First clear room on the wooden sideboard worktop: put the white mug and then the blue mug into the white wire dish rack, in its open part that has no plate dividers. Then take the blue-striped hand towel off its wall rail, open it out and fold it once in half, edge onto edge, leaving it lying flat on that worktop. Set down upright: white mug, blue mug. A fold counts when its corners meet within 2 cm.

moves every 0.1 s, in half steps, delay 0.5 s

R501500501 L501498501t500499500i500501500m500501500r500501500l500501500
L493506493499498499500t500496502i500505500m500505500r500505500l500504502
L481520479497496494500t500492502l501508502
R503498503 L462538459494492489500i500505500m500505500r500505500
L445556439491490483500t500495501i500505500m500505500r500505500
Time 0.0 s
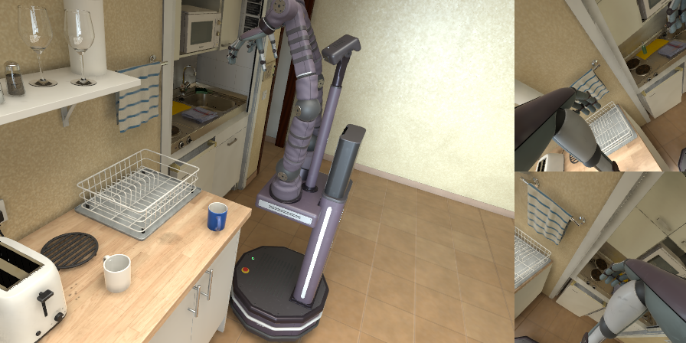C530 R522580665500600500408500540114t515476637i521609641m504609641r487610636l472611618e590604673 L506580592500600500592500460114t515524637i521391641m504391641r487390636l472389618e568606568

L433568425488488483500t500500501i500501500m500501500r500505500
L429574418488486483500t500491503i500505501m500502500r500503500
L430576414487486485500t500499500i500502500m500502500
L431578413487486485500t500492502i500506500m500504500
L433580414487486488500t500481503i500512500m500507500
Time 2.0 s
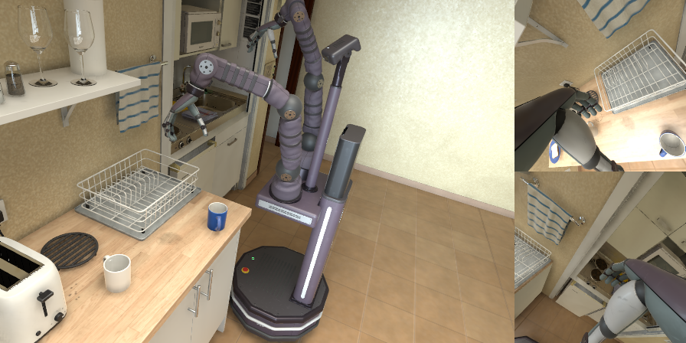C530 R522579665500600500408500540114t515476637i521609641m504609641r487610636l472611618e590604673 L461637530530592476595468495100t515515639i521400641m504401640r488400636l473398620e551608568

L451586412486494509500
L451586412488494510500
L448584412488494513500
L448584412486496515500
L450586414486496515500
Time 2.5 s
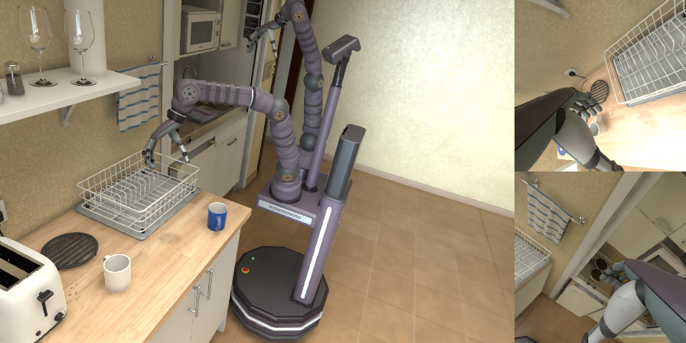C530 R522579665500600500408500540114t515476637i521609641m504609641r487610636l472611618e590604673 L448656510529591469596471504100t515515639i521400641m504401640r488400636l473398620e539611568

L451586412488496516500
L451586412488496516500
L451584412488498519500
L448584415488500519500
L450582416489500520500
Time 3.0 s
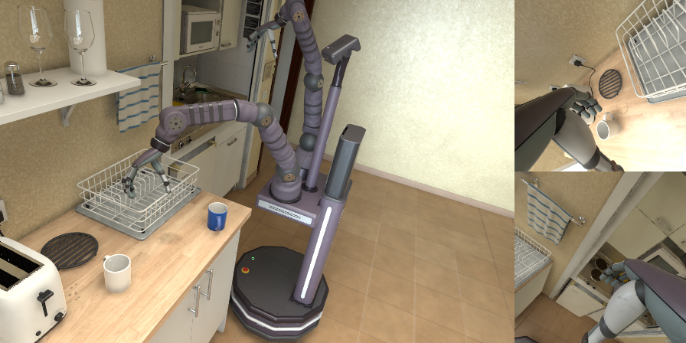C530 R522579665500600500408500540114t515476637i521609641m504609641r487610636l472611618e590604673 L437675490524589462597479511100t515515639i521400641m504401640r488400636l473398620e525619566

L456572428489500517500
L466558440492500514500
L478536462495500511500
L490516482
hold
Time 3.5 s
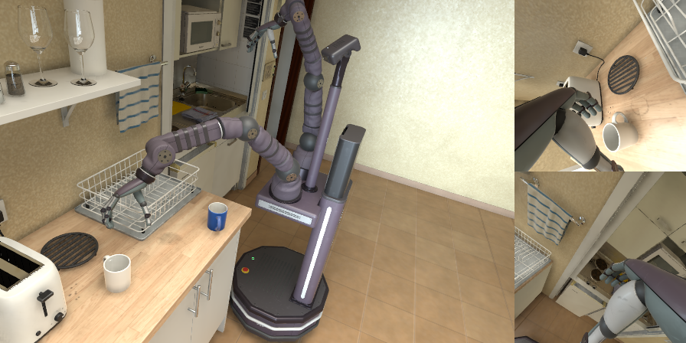C530 R521579665500600500408500540114t515476637i521609641m504609641r487610636l472611618e590604673 L426694470515588455599491514100t515515639i521400641m504401640r488400636l473398620e512632559

hold
hold
hold
hold
hold
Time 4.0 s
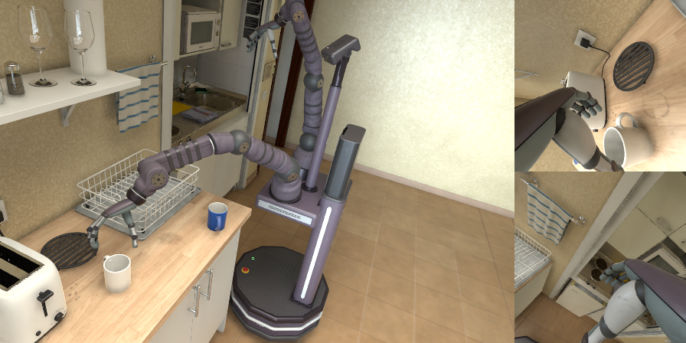C530 R521579665500600500408500540114t515476637i521609641m504609641r487610636l472611618e590604673 L419704459508587451599500515100t515515639i521400641m504401640r488400636l473398620e506644552

L504494504
hold
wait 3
L506510494
L507524484
L511540471
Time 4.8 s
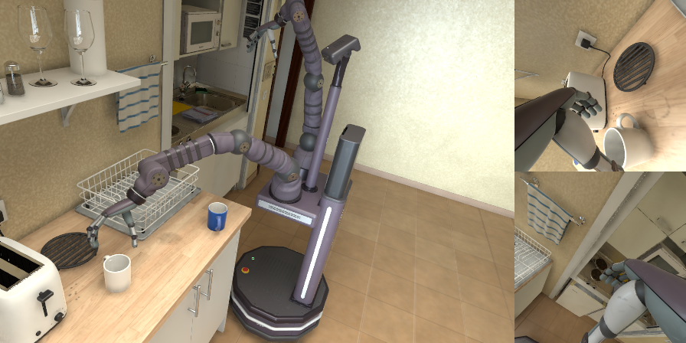C530 R521579665500600500408500540114t515476637i521609641m504609641r487610636l472611618e590604673 L419704460507587451599500515100t515515639i521400641m504401640r488400636l473398620e506644553

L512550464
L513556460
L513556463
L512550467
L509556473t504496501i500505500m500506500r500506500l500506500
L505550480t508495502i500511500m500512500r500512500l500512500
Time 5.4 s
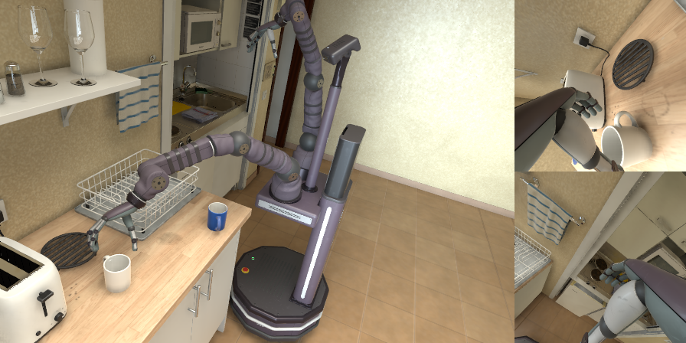C530 R522579665500600500408500540114t515476637i521609641m504609641r487610636l472611618e590604673 L420707457507587451599500515100t515515639i521400641m504401640r488400636l473398620e506646551

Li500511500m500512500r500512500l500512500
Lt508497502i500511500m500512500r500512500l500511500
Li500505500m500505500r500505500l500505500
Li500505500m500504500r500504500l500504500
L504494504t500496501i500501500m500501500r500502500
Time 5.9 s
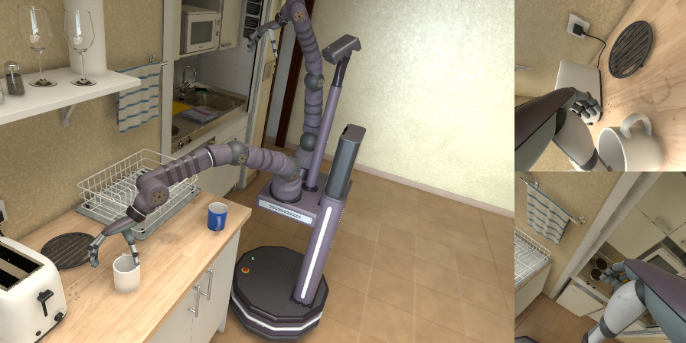C530 R522579666500600500409500540114t515476637i521609641m504609641r487610636l472611618e590604673 L422715450509586450599498515105t504522637i521402641m504403640r488402636l473400621e504655546

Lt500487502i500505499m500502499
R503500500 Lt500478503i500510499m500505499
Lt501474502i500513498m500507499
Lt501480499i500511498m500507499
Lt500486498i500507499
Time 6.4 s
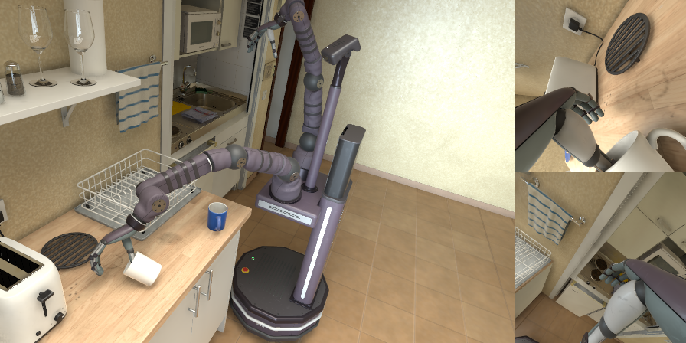C530 R522579665500600500408500540114t515476637i521609641m504609641r487610636l472611618e590604673 L422720448508587451599500515084t515516640i521416641m504418641r488417636l473415621e504656545

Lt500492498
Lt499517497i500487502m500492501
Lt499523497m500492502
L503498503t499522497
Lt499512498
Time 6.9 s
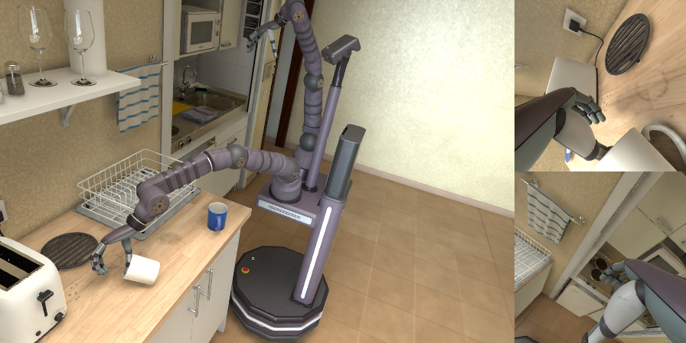C530 R521579665500600500408500540114t515476637i521609641m504609641r487610636l472611618e590604673 L422721448507587451599500515043t516486643i521431639m504426639r488419636l473416621e505656544

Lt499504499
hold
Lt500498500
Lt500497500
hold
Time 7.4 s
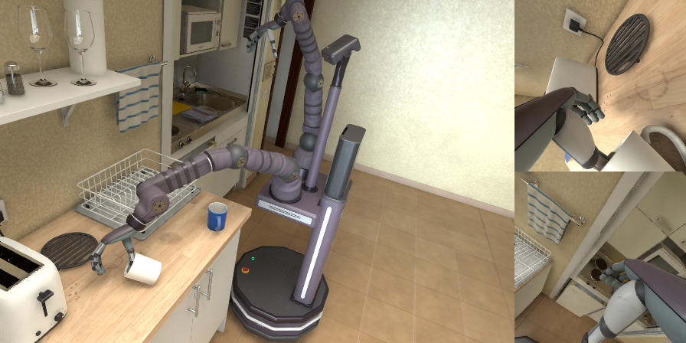C530 R521580665500600500408500540114t515476637i521609641m504609641r487610636l472611618e590604673 L422721448507587451599500515066t515501638i521420640m504420641r488419636l473416621e505656544

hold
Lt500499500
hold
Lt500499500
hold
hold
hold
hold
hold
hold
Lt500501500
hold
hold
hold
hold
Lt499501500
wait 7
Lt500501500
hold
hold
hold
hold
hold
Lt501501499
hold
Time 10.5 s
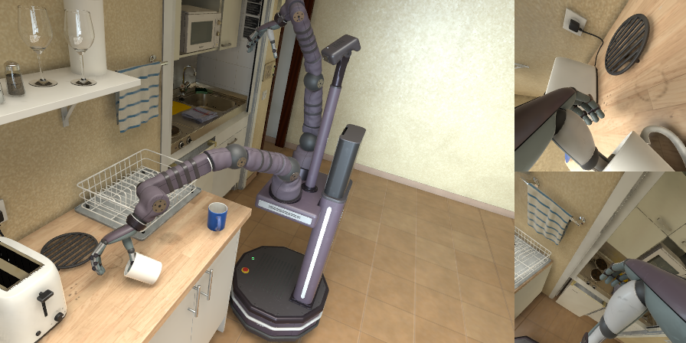C530 R521580665500600500408500540114t515476637i521609641m504609641r487610636l472611618e590604673 L422721448507587451599500515067t514502638i521420640m504419641r488419636l473416621e505656545

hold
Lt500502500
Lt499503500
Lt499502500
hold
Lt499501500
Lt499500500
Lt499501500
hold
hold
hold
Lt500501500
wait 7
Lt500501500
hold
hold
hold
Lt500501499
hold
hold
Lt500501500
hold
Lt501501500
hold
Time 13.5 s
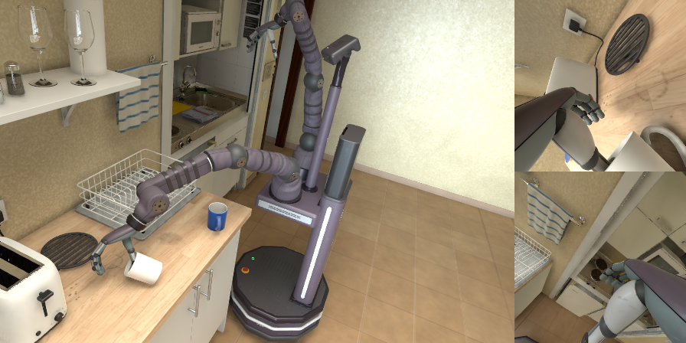C530 R521580665500600500408500540114t515476637i521609641m504609641r487610636l472611618e590604673 L422721448507587451599500515071t514506637i521420640m504419641r488419636l473416621e505656545

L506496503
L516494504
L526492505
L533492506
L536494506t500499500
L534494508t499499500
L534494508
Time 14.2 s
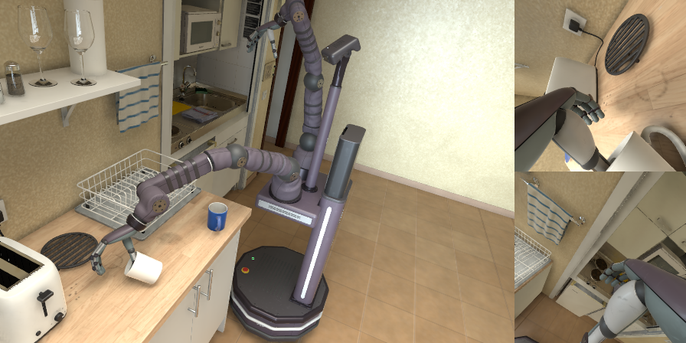C530 R521580665500600500408500540114t515476637i521609641m504609641r487610636l472611618e590604673 L422721449507587451599500515072t515507637i521420640m504419641r488419636l473416621e505656545

L534494508t499499500
L536494506
L534496508t499500500
L533496506t499501500
L533498506t499500500
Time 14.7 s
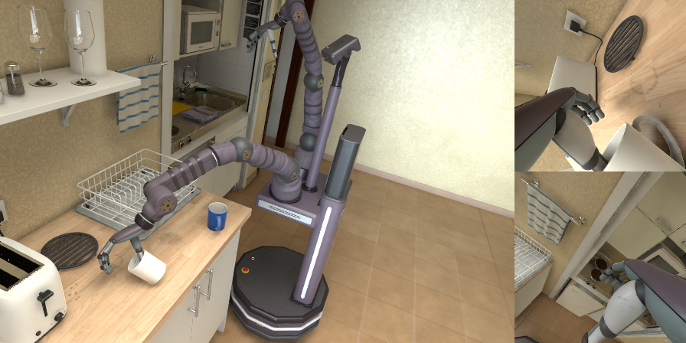C530 R521580665500600500408500540114t515476637i521609641m504609641r487610636l472611618e590604673 L428720450507587451599500515071t515506637i521420640m504419641r488419636l473416621e508649546

L533498506
L533498506t500498501
L531498508t500497501
L530500506
L530500506t500496501
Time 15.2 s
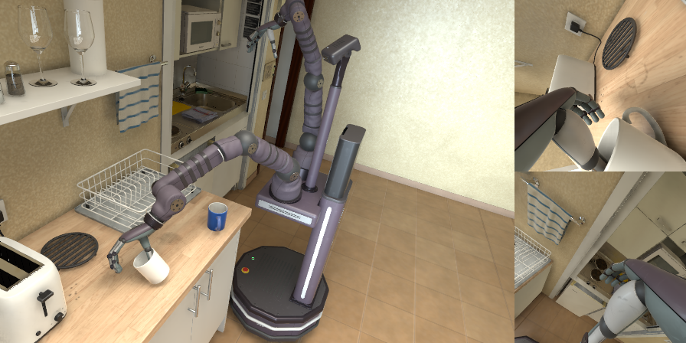C530 R521580665500600500408500540114t515476637i521609641m504609641r487610636l472611618e590604673 L435719451507587451599500515070t514505637i521420640m504419641r488419636l473416621e512642547

L530502506t501495501
L527498506t501495501
L517498505
Lt500499501
hold
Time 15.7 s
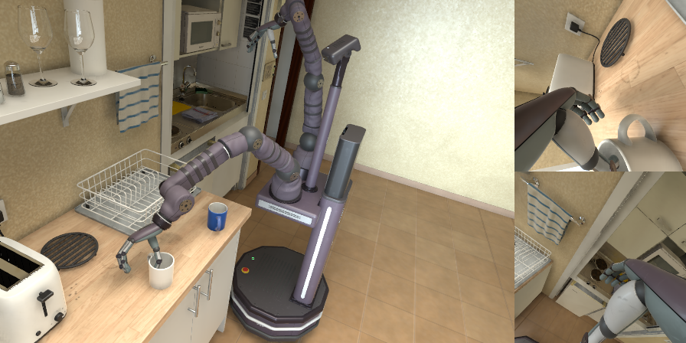C530 R522580665500600500408500540114t515476637i521609641m504609641r487610636l472611618e590604673 L442720452507587451599500515067t514502638i521420640m504419641r488419636l473416621e516637548

hold
hold
L501480501t500509500i500490500m500490500r500491500l500490500
L501460501t500519500i500481500m500481500r500482500l500481500
L503438500t500516500r500484500
L506432503503500500500
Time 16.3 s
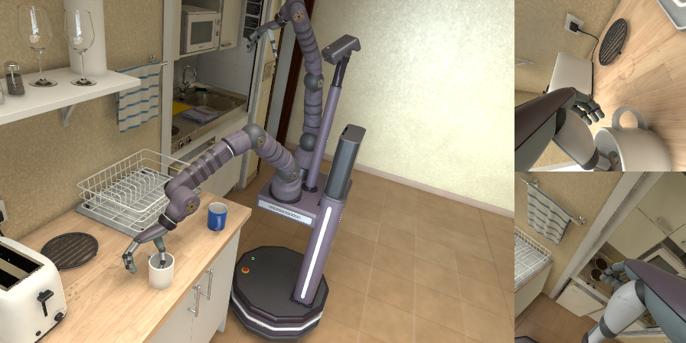C530 R522580665500600500408500540114t515476637i521609641m504609641r487610636l472611618e590604673 L445720453507587451599500515062t515497640i521420640m504419641r488419636l473416621e519634548

L513438501513500501500
L520450502524500504500i500499500r500499500
L527464501533500506500
L530470503537500508500
L533474503540500507500
L531476505541500506500
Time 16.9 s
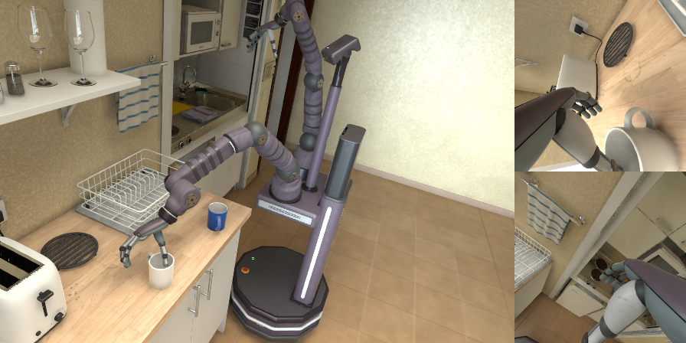C530 R522579665500600500408500540114t515476637i521609641m504609641r487610636l472611618e590604673 L446712453507587451599500515099t515515640i521401640m504401641r488401636l473397621e521632549

L530480503541500506500
L528482502538500506500
L526484502531500505500
L520486502523500505500
L513492504514500502500
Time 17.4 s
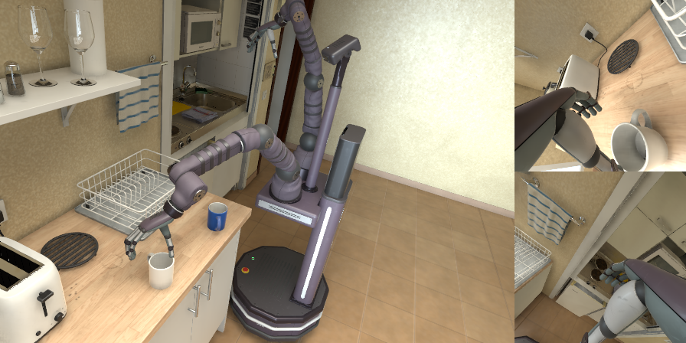C530 R522580665500600500408500540114t515476637i521609641m504609641r487610636l472611618e590604673 L450705454504596472599500515099t515515640i521401640m504401641r488400636l473397621e526633543

hold
hold
L501498501
hold
L501500501
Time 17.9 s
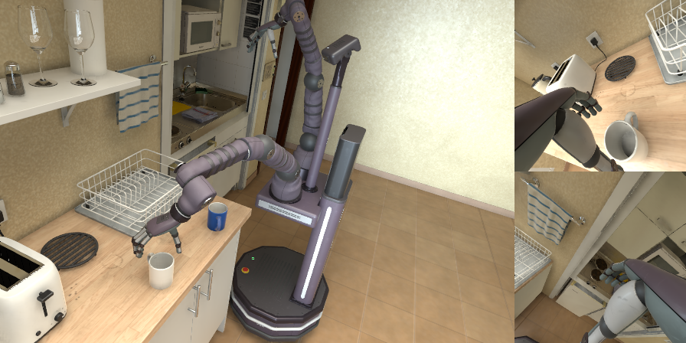C530 R522579665500600500408500540114t515476637i521609641m504609641r487610636l472611618e590604673 L455701456500600497599500515100t515515640i521401640m504401641r488400636l473397621e528640536

L501518501
L502542504
L502568504
L502580504
L502578504
L502566504
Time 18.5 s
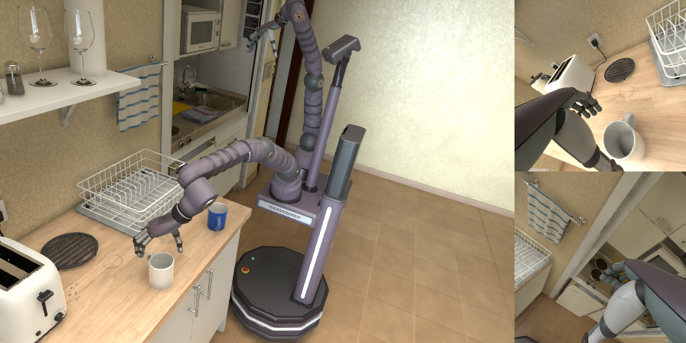C530 R522579665500600500408500540114t515476637i521609641m504609641r487610636l472611618e590604673 L456701456500600500599500515100t515515640i521401640m504401641r488400636l473397621e528641535

L503542503
hold
L501502501
L501498501t500495500i500506500m500506500r500506500l500506500
Lt500489500i500512500m500512500r500512500l500512500
